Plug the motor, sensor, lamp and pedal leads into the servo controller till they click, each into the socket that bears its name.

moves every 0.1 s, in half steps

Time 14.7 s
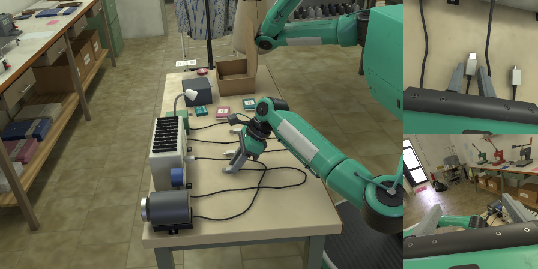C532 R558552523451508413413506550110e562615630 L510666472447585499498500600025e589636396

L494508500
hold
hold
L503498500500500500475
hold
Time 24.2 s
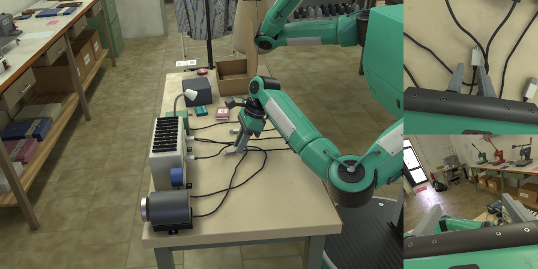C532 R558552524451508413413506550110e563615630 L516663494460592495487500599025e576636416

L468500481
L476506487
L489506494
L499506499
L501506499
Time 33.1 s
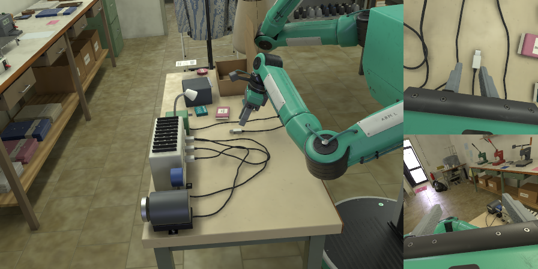C532 R558552524451508413413506550110e562615630 L521655523460592503508500600031e568632437

L517510514500502500500
hold
hold
L501498499
L500502500
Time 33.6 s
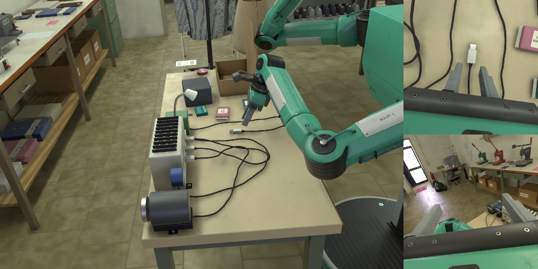C532 R558552524451508413413506550110e562615630 L524657526461592503509500600031e568633438

L490514501500498500500
L480530500
L476540501500496500500
L477540500
L486530500
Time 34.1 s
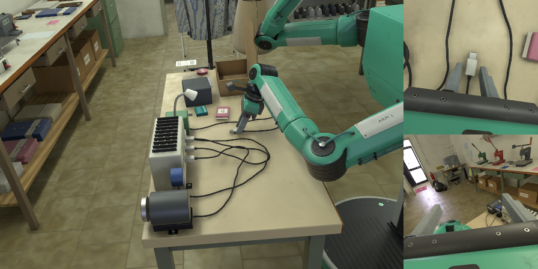C532 R558552524451508413413506550110e562615630 L519666527461592502507500600031e569635439

L494518500
hold
hold
hold
L499502499500500500469
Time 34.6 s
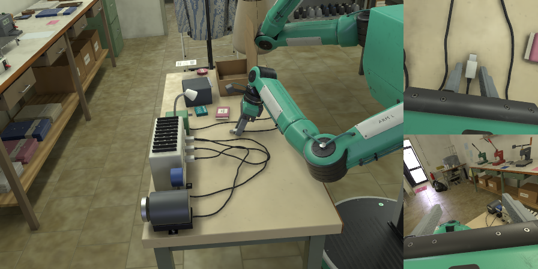C532 R558552524451508413413506550110e562615630 L518667527461592503507500600030e569636440

hold
L501502499
hold
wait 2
L501486499
L501466496
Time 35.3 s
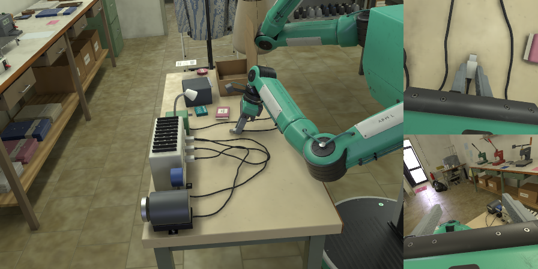C532 R558552524451508413413506550110e562615630 L518666527461592502507500600017e569636440

L500440492500498500500
L499426482
L487436455500498500500
L476456423500496500500
L469476405e514494437
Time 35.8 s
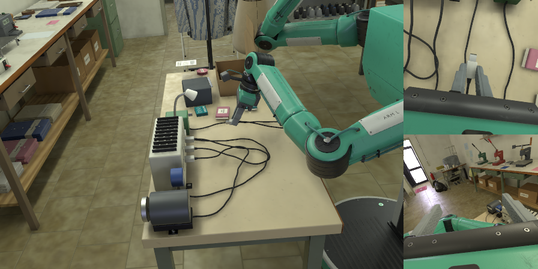C532 R558552524451508413413506550110e562615630 L514651515461592502504500600017e568628434

L469486402500496500500
L469494402500496500500
L468496403500494500500
L468500403
L468504403499496501500
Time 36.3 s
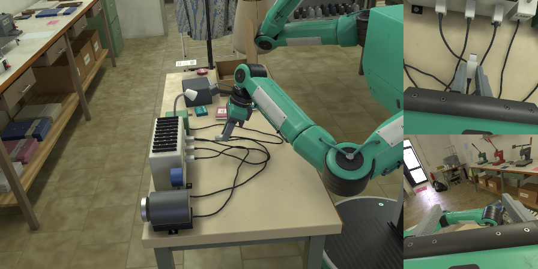C532 R558552524451508413413506550110e562615630 L504651489461592500501500600017e573628416

L466506405499496501500
L465508406500496500500
L463512407500496500500
L465516415500496500500
L467518432501496501500
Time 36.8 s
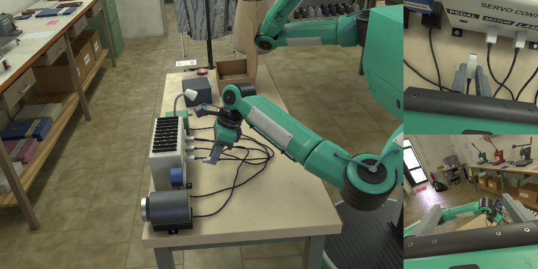C532 R558552523451508413413506550110e562615630 L495654468461592499498500600017e579627404

L473518451
L475510477499498501500
L478502491
L487498501
hold
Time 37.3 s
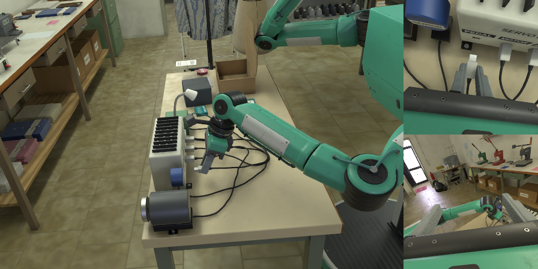C532 R558552524451508413413506550110e562615630 L489657461461592498496500600017e580627404

hold
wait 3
L501498501
hold
hold
hold
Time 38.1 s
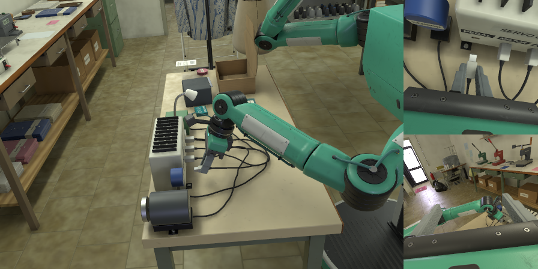C532 R558552524451508413413506550110e562615630 L489657462461592498496500600017e580627404

L483496497
L468496495
L468496498
L477498500
L483498500
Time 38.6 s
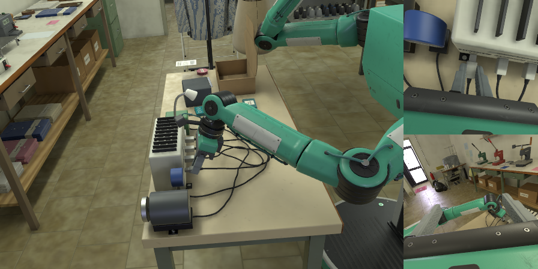C532 R558552524451508413413506550110e562615630 L482657461461592498496500600017e577626408

L486496497
L492498497
hold
hold
hold
L490498498
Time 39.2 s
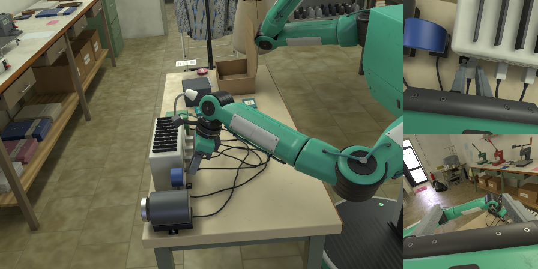C532 R558552524451508413413506550110e562615630 L480656461461592498496500600017e576625409

L482498498
L477498497
L477498497
L482498498
L484498498
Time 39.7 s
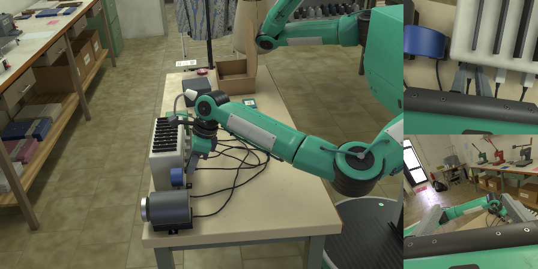C532 R559552523451508413413506550110e563615630 L479656461463593498496500600017e575624411

L494498497
L504498499
L507498499
hold
hold
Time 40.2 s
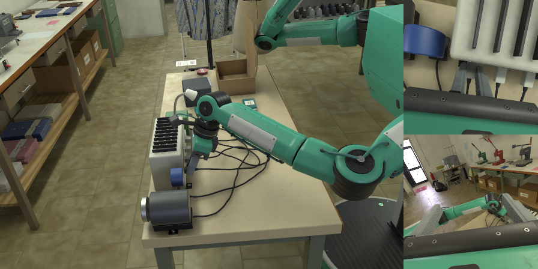C532 R558552524451508413413506550110e562615630 L479656461461592498496500600017e575625410

hold
L504498501500500500514
hold
hold
hold
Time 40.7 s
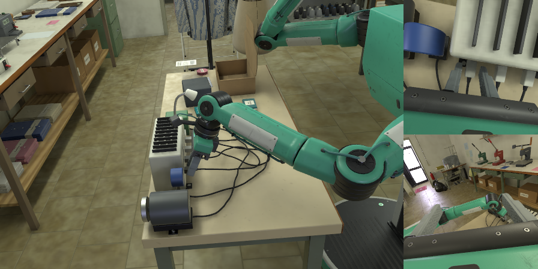C532 R558552524451508413413506550110e562615630 L479656461461592498496500600031e576625410

L504496499
L508488500
L518476502
L528462506
L539454512
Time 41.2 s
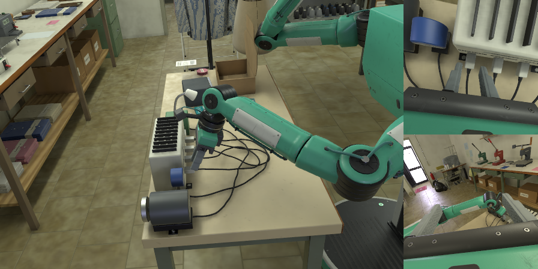C532 R558552523451508413413506550110e562615630 L483651462460592498496500600031e576623408

L548448518501500501500
L555444522
L555448522
L549456519
L539468512499500501500
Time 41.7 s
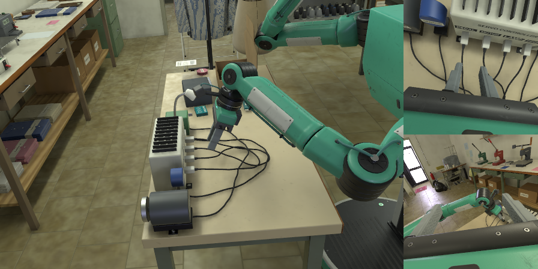C532 R558552524451508413413506550110e562615630 L496638467459591499496500600031e578620404

L528478506
L517488503
hold
hold
L500498500
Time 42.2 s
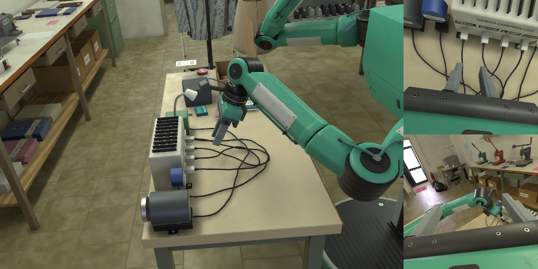C532 R558552524451508413413506550110e562615630 L499636468459591498496500600031e578619403

hold
hold
hold
hold
hold
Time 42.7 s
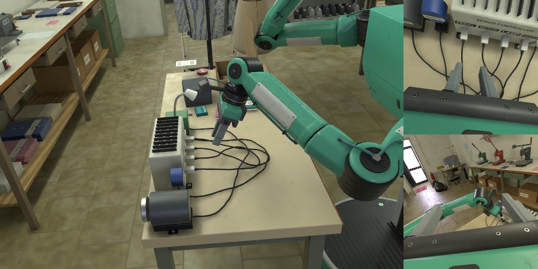C532 R558552523451508413413506550110e562615630 L499636468459591498496500600031e578619403

hold
hold
hold
hold
hold
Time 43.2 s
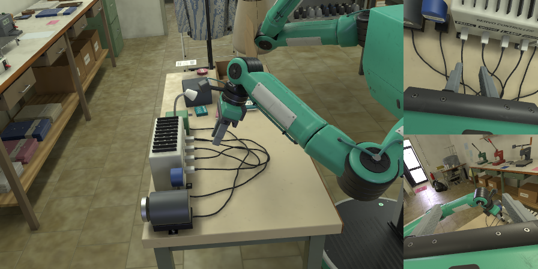C532 R558552524451508413413506550110e562615630 L499636468459591498496500600031e578619403

done
